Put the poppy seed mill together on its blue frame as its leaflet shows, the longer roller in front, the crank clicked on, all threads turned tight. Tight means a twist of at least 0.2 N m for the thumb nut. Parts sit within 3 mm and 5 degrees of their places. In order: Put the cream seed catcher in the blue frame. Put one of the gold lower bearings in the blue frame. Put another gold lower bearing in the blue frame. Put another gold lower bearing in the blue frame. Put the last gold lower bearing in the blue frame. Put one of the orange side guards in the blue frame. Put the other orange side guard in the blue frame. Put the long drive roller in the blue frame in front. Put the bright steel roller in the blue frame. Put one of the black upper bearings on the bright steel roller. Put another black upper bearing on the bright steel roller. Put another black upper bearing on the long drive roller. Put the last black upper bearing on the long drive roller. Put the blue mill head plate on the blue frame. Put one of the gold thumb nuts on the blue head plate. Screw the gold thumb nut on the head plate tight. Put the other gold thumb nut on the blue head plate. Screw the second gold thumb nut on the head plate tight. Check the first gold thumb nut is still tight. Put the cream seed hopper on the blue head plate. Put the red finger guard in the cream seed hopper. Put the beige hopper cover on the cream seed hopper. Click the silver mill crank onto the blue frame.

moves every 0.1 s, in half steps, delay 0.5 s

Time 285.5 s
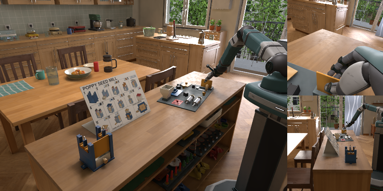C525 R634648647453583530554500584011t515535625i524560625m506560625e650540548

Rt501511496i499497498m500497498
Rt502517493i498495497m500495496
R500484500t502516493i498493497m499493496
R500458498i498492497m499492496
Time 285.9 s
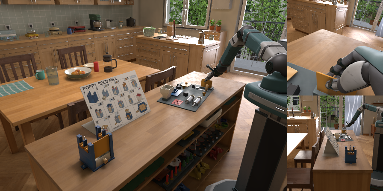C525 R634648647453583530554500584000t515540625i524555626m506555626e650540548

R500426500t502515495
R500400500
R500380500
R500370498
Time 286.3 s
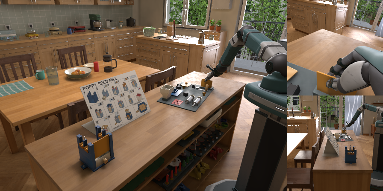C525 R634648647453583530554500584000t515542624i524555626m507555625e650540548

R493368495
R479370487500498500500
R459382474500494500500
R433402457498488500500
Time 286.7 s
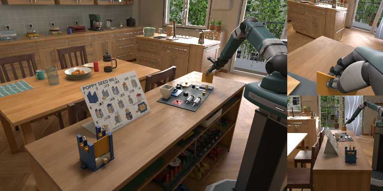C525 R634630648453583531554500584000t515542625i523555625m506555625e650529544

R411430442500484500500
R396458432500482502500
R387482427500482502500
R383494426500480502500
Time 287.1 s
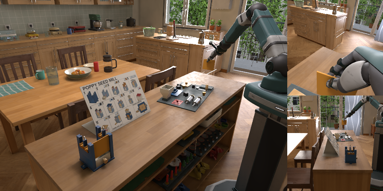C525 R632602645452582530553500585000t515542625i523555625m506555625e650511533

R383500426500478502500
R383502424500478502500
R383500424500478502500
R383502424500478502500
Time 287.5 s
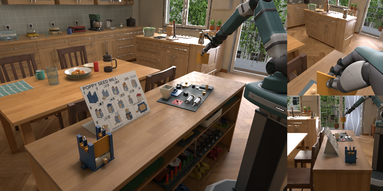C525 R612588632449582525543500590000t515542625i523555625m506555625e645499521

R381500424500476502500
R381500424500476502500
R383500424500478502500
R383502422500478502500
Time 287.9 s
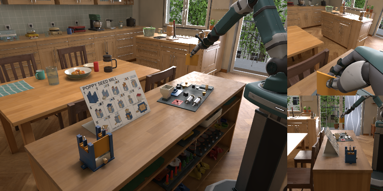C525 R588588616444581517528500596000t515542625i523555625m506555625e638495513

R383502422500476502500
R383500424500478502500
R383500424500478502500
R383500422500478502500
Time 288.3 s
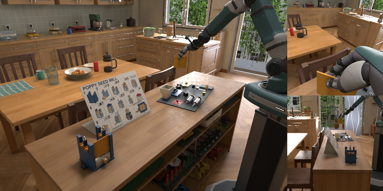C525 R563588600442581507511500599000t515542625i523555625m506555625e631494508

R383500422500478502500
R383500422499480504500
R385500422499480504500
R385500422500480502500
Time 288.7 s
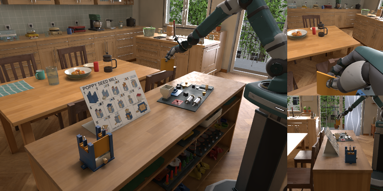C525 R538588583440580496494500600000t515542625i523555625m506555625e623495504

R389500425500482502500
R396500430500484502500
R413500442500486502500
R435500457500490502500
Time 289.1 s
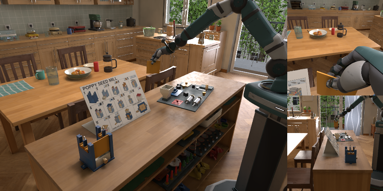C525 R513588567440579486478500597000t515542625i523555625m506555625e613499501

R461500473
R483500488500498502500
hold
hold
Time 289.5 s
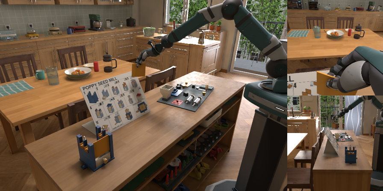C525 R490588551442579478465500593000t515542625i523555625m506555625e602506498

hold
B500500504
B500500515
B500500531
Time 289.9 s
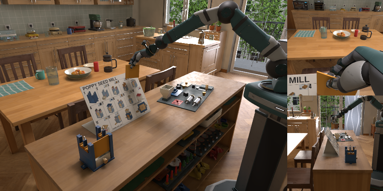C525 R483588546443578476461500592000t515542625i523555625m506555625e597510497

R499498496 B500500545
B500500557
R500500498 B500500565
B500500569
B500500568
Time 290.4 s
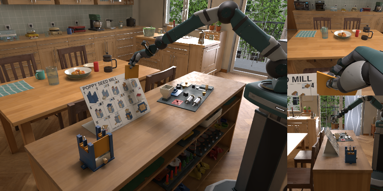C525 R482588543443578475460500591000t515542625i523555625m506555625e596510496

B500500564
B500500556
B500500544
B500500529
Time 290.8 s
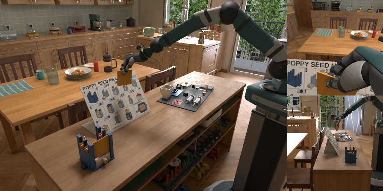C525 R472588511448578466445500583000t515542625i523555625m506555625e594510483

R500500502 B500500513
R499500504 B506500502
B520500498
B535500498
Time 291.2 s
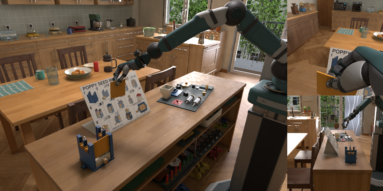C525 R469588472455578456430500571000t515542625i523555625m506555625e593510468

R495504491t501515494m500493497 B546500498
B553500497
B555500497
B551500497
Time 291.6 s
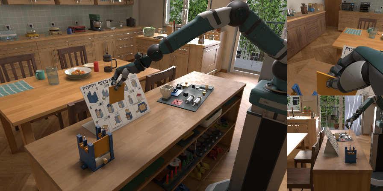C525 R469588461458578454426500567000t515542625i523555625m506555625e593510464

B542500498
B530500498
B514500499
hold
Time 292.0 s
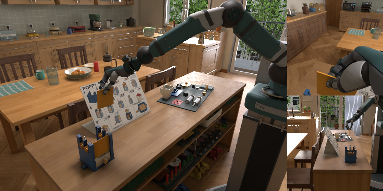C525 R456588448458578454426500568000t515542625i523555625m507555625e580510450

hold
R492526511502500502500 B500500500
R481558520502502502500
R476582529501502504500
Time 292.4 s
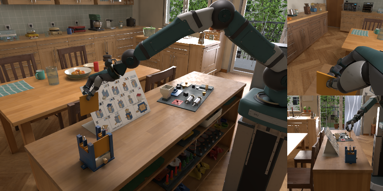C525 R443588435457578455427500568000t515542624i523555625m507555625e568510437

R478588531503502506500
R487576521501502504500
R495558507
R499530504
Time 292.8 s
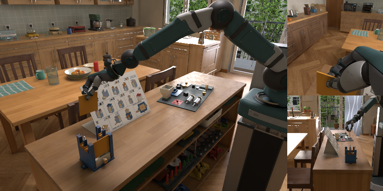C525 R443590436457578455427499568000t515542624i523555625m507555625e566511437

hold
hold
hold
R504498499498502500500
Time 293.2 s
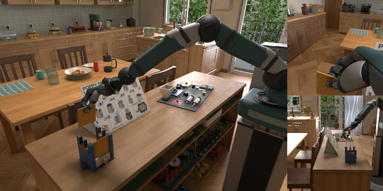C525 R438608441454578457428496569000t515542624i523555625m507555625e558522439

R506498499496502499500
hold
R500500498498500498500
hold
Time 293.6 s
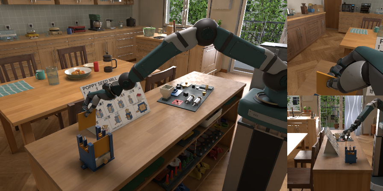C525 R438612442454577457428496570000t515542624i523555625m507555625e557525440

R500498500500500500500
R500500500
R500508500
R500514500
